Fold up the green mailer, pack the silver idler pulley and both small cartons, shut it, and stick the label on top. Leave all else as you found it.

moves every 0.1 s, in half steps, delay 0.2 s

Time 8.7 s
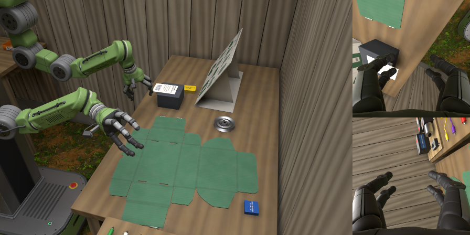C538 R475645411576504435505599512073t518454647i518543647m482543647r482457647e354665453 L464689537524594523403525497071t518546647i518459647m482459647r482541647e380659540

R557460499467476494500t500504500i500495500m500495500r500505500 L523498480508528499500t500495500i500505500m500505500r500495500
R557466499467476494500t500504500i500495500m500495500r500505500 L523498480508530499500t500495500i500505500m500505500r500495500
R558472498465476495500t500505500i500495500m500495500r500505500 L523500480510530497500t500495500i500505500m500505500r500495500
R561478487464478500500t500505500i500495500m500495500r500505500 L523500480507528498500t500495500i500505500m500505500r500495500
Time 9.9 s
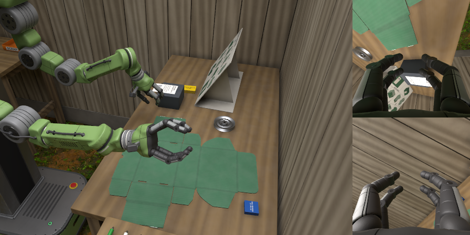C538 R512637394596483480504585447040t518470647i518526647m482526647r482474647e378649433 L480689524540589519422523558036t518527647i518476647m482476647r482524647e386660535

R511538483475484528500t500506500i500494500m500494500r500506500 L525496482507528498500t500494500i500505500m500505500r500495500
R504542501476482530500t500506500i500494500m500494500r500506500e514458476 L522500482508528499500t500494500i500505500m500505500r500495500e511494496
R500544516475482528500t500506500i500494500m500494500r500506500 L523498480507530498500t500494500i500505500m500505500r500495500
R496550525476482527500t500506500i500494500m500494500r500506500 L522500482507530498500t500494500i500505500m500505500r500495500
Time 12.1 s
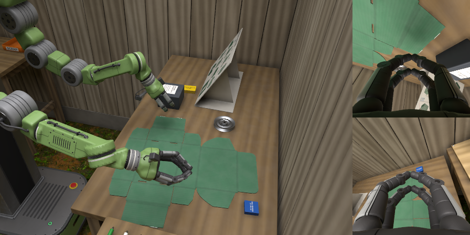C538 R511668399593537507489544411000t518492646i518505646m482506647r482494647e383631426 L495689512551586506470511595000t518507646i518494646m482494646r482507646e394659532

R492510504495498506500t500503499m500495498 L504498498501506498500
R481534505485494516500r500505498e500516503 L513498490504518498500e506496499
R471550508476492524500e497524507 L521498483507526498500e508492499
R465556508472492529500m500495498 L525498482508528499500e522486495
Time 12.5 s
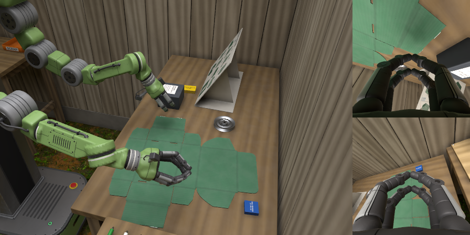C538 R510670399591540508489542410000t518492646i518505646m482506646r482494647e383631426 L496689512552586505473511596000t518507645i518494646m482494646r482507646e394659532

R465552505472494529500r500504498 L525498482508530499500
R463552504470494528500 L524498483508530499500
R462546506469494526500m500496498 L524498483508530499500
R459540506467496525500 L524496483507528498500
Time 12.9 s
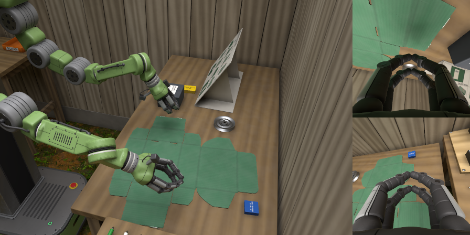C538 R502684400580560501488519402000t518492646i518505646m482506646r482494647e381634429 L502689507552585499495504600000t518507645i518494646m482494646r482507646e398656531

R466530504474498520500 L518498487504522498500
R482514503t500502499 L508498493503512500500
hold
R497498500
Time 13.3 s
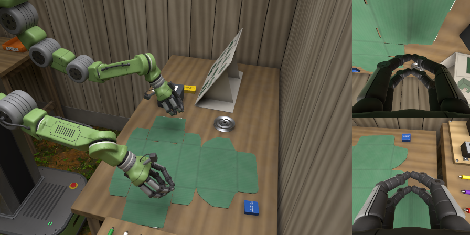C538 R496690400572569492489500401000t518492646i518505646m482507646r482494646e379635432 L506689504552585494511500599000t518507645i518494646m482494646r482507646e401653531

hold
hold
L498500503
R498504503e506510499 L498504503e503506500
R499512502e506516499 L499512502e503510500
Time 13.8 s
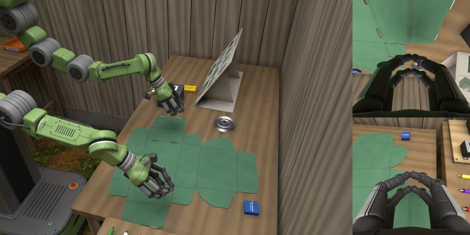C538 R496690400572569492489500401000t518492646i518505646m482507646r482494646e379635432 L506689504552585494511500599000t518507645i518494646m482494646r482507646e401653531

R497514500e506518499 L497514500e501512498
Lt500497499
Rr500503498
hold
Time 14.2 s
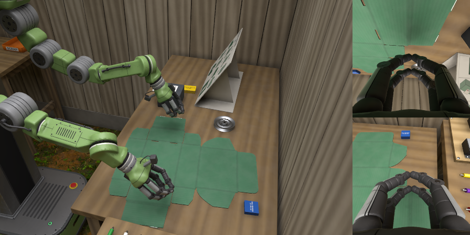C538 R496693400572569492489500401000t518492646i518505646m482507646r482494646e379638432 L506691504552585494511500599000t518507645i518494646m482494646r482507646e401656531

hold
Rm500497498 L499498502
R503506502 L507504501499500494500
R521522499500500503500e532510492 L528522497498500486500e500502500
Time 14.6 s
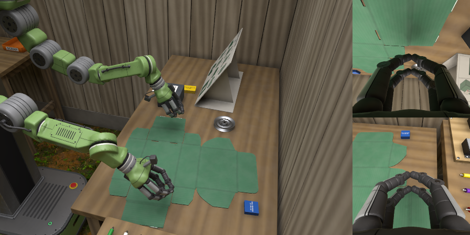C538 R496693400572569492489500401000t518492646i518505646m482506646r482493646e379638432 L506691504552585494511500599000t518507646i518494646m482494646r482507646e401655531

R539540496 L550542492497500478500
R546550493 L563550492497502472500
R538548494 L560550492497502472500
R518540499498500499500 L539548496497500478500
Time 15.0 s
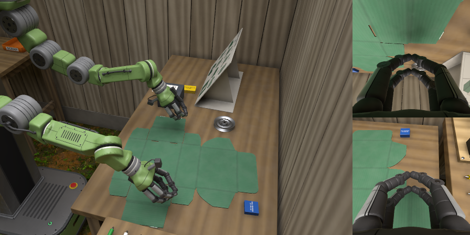C538 R502699399571570492489500401000t518492646i518505646m482507646r482494646e387638430 L514697503561579493511500599000t518507646i518494646m482494646r482507646e402656531

R503530502498500496500e503548500 L518542497498500480500e504504498
R492528504498500493500 L503538500498500486500
R483526505499502492500 L489534504499500489500
R467514512e490516503 L476520511499502494500e473546512
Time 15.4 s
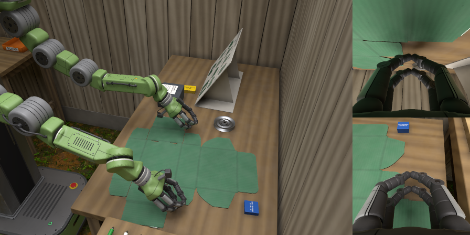C538 R506707399572569492489500401000t518492646i518505646m482507646r482494646e389645429 L522706501572569492511500599000t518507646i518494646m482494646r482507646e402658531

R447510522500502500500e443560523 L459510519500504497500t500496499i500505498m500505498r500495498e483538509
R433510529500504503500e428580529 L450510524500504500500t500483492i500523487m500523487r500477487e455548521
R431510529e429572531 L447510524502504501500t500473483i500537473m500537473r500463473e454548519
R435510527502504501500 L448510523500504503500t500470479i500541467m500541467r500459467
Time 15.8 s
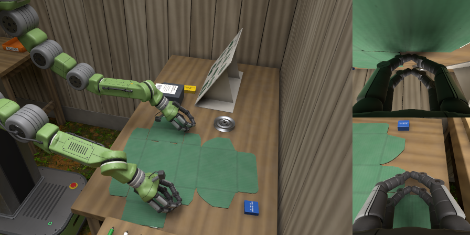C538 R499709401574567490488500401000t518492646i518505646m482507645r482494645e379656433 L517708503574566490513500599000t518506646i518494646m482494646r482506646e395666534

R437510524502504501500 L451510523500504503500m500540468r500460468
R437510524499504502500 L451510523500504503500
R436508526499504502500 L451510523502504501500i500541468
R436508526500504503500 L451510523502504501500t500471480
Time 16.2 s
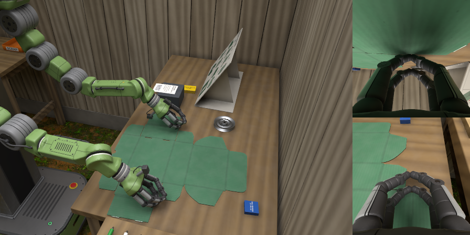C538 R488709405574566489485500401000t518492646i518505646m482507645r482494645e369663437 L509709507574566488515500599000t518504645i518495645m482496645r482505645e388673537

R436508526502504501500 L451510523500504503500m500541469r500459469
R439508525502504501500 L451510523500504503500
R439508525500504503500m500497499 L450510521500504503500
R439508525500504503500r500502499 L448510523502504501500m500541468r500459468
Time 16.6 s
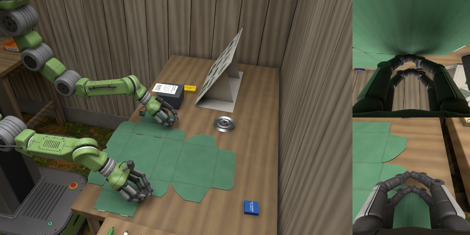C538 R474709411574566486482500402000t518492646i518505646m482507645r482494645e353670443 L498709512574566486518500598000t518504645i518495645m482496645r482505645e377679541

R436508526500504503500 L450510524502504501500
R437508524500504503500 L451510523502506504500m500541467
R437508524500504503500 L451510523
R439508525502504501500 L450510521500504503500
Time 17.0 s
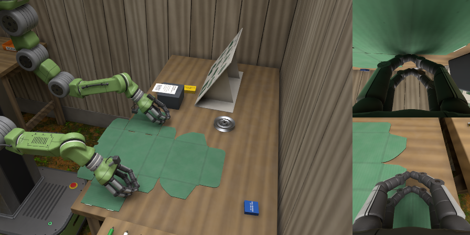C538 R464709415573567484479500402000t518492646i518505646m482507646r482494645e344672447 L490709515574565484521500598000t518504645i518495645m482496645r482505645e370682543

R447500522t500501499i500498498m500498499r500501499 L455502521500504503500t501472482i500540470m500539470r500461470
R475478508507500508500t500492500i500509500m500509501r500491501 L476480514498504509500t500485491i500525484m500525484r500475484
R504458495514496511500t500478501i500524502m500524502r500475502 L491460511495504516500t500507499i500498497m500497497r500502497
R513458487524492509500t500473501i500531501m500531501r500469501 L483456518484506520500t500520501i500482501m500481501r500519501
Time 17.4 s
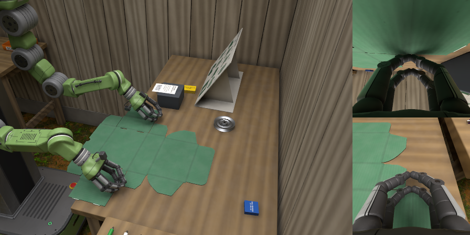C538 R452709420572567483477500403000t518492646i518505646m482507646r482494645e333674451 L481709519573566482524500597000t518504645i518495645m482496645r482505645e362684546

R502474488532486505500 L463472527476508524500t500519502i500480502m500481502r500519502
R492478488536484503500m500513499 L449480531473510524500t500514502m500484502
R492478488537484504500r500496500 L447480534471512523500m500492501r500508501
R494482488536486506500 L448482533471512523500
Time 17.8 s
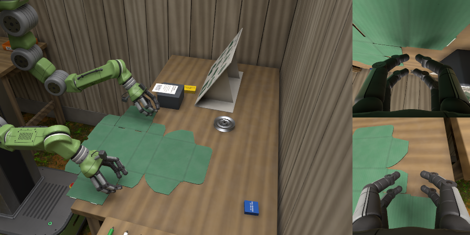C538 R453703418569572497482514403049t518466647i518531647m482533647r482467647e338670447 L477702523563573473526513596020t518520646i518484645m482483646r482517646e364681548

R499488489535486505500m500499500 L451484533472510526500i500499500
R500494490535486505500r500501500 L451486533472510526500
R502498491536484503500 L449488531470510525500
R503500490536484503500t500501500 L442496528470510525500
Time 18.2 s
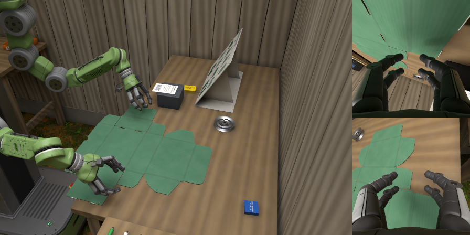C538 R452699417565571526492540409057t518463647i518536647m482537646r482463647e346665438 L465698530546574452529539588033t518525646i518476647m482476647r482524647e364678553

R505506491537486504500i500499500m500499500r500501500 L440504524472510526500
R506508492535486505500 L438512520473512524500
R509510492535486505500r500501500 L435518517471512523500
R509510492535484505500 L433522516470510525500
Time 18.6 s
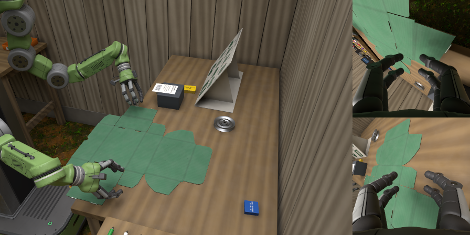C538 R453699416560565547499560420057t518464647i518536647m482537647r482463647e352661431 L455697534532570437526558577033t518525646i518475647m482476647r482525647e363677556

R509512492536486503500 L432522515472510526500
R509512492536486503500e557472441 L433522516472512526500
R506508492530488504500e554474446 L438526514470512525500
R502502497516492502500e533482468 L451534507470510525500
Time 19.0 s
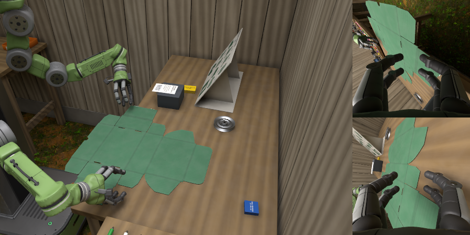C538 R455702414551549570505580440056t518464647i518536647m482536647r482464647e366654416 L440701537514559420519577561033t518525646i518475647m482476647r482525647e360676559

R500498500504498501500 L466542501470510525500
L484550495473512524500
L495548491475510521500
L499530492
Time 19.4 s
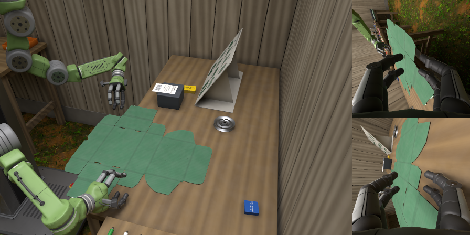C538 R456702414547542578506586450056t518464647i518536647m482536647r482464647e370652412 L431708538500542409509591542033t518525646i518475647m482476647r482525647e363675562

hold
L498498499500500500500
L497498500
hold
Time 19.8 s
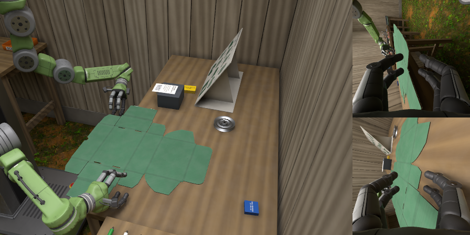C538 R456702414547542577506586449056t518464647i518536647m482536647r482464647e370652412 L431714536493534406503594534033t518525646i518475647m482476647r482525647e367675563

L497502495
L492504471
L486508448500502500500
L480506438
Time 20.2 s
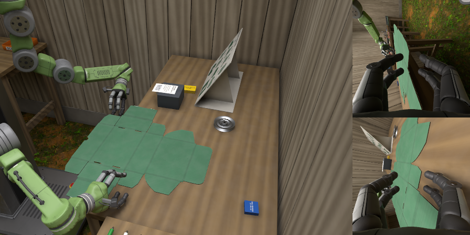C538 R456702414547542577506586449056t518464647i518536647m482536647r482464647e370652412 L430714535493533406503594533033t518525646i518475647m482476647r482525647e366676562

L481502447
L488500470
hold
hold
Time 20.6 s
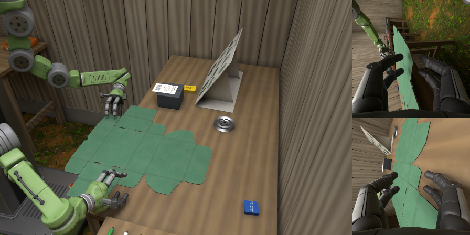C538 R456702414547542577506586449056t518464647i518536647m482536647r482464647e370652412 L427715524492534406503594533033t518525646i518475647m482476647r482525647e360678558

L500498503t500496500i500504500m500504500r500496500
Lt500495500i500505500m500505500r500495500
Lm500505500r500495500
Lt500495500i500505500m500505500r500495500
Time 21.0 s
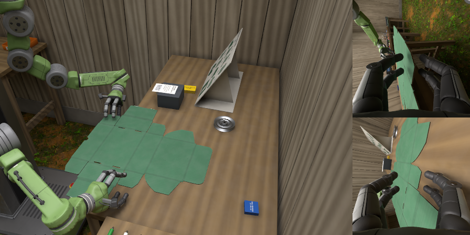C538 R456702414547542577506586449056t518464647i518536647m482536647r482464647e370652412 L427715524493533406503594533030t518523646i518477647m482477647r482523647e360678558

Lt500495500i500505500m500505500r500495500
Li500505500m500505500r500495500
Lt500495500i500505500m500505500r500495500
Lt500495500i500505500m500505500r500495500
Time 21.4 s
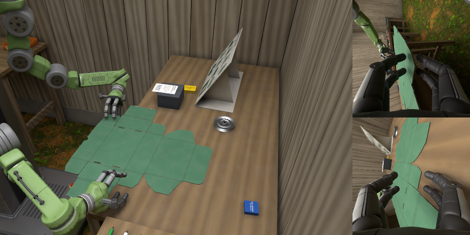C538 R456702414547542577506586449056t518464647i518536647m482536647r482464647e370652412 L427715524493533406503594533018t518517646i518483647m482483647r482517647e360678558

Li500505500m500505500r500495500
Lt500495500i500505500m500505500r500495500
Lt500495500i500505500m500506500r500495500
Li500505500m500506500r500494500
